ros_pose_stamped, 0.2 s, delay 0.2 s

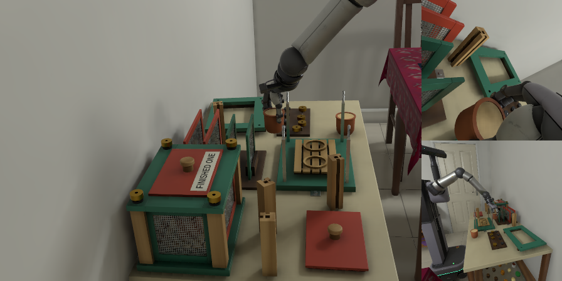R 588 -317 121, 1 -1 -100, 49 -87 1, 48, tips 12 9 104, 20 70 105, 5 70 105, -8 36 47. Base. Camera 493 913 661, 20 -88 -44, -98 -18 -9
pose: {position: {x: 0.5875, y: -0.3165, z: 0.1210}, orientation: {x: 0.968, y: 0.251, z: 0.003, w: 0.004}}
gripper: {position: 0.0484}
thumb: {thumb_x: 0.0123, thumb_y: 0.0090, thumb_z: 0.1043}
index: {index_x: 0.0203, index_y: 0.0698, index_z: 0.1053}
middle: {middle_x: 0.0054, middle_y: 0.0702, middle_z: 0.1049}
ring: {ring_x: -0.0085, ring_y: 0.0357, ring_z: 0.0468}
base: {forward: 0.0000, left: 0.0000, turn_left: 0.000}

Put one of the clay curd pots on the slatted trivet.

pose: {position: {x: 0.5210, y: -0.2522, z: 0.1148}, orientation: {x: 0.936, y: 0.352, z: -0.001, w: 0.002}}
gripper: {position: 0.0339}
thumb: {thumb_x: 0.0132, thumb_y: 0.0238, thumb_z: 0.1024}
index: {index_x: 0.0198, index_y: 0.0624, index_z: 0.1042}
middle: {middle_x: 0.0054, middle_y: 0.0628, middle_z: 0.1037}
ring: {ring_x: -0.0084, ring_y: 0.0357, ring_z: 0.0468}
base: {forward: -0.0001, left: 0.0000, turn_left: 0.000}
